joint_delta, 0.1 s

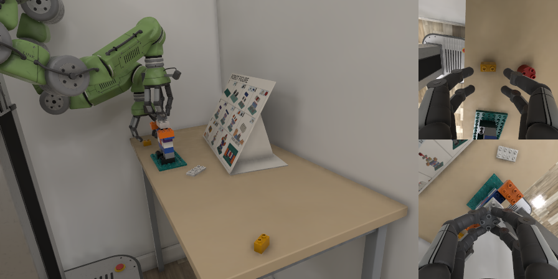R joints -29 -37 85 66 115 154 -82, 380 -33 175, 0 0 -100, -70 -71 0, 6, tips 19 -9 146, 18 12 146, -18 10 146, -18 -10 146. L joints -6 -26 29 106 126 140 -41, 351 171 46, 0 0 -100, 99 13 0, 51, tips 18 33 147, 18 -33 147, -18 -33 147, -18 33 146. Torso joints 724. Base. Camera 199 -948 363, 34 89 -31, 92 -38 -8

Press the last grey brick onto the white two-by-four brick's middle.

R500500500501500500500494t498518491i502474486m502473485r502527485 L500500500500500500500499t500500500i500500500m500500500r500500500 B500500500
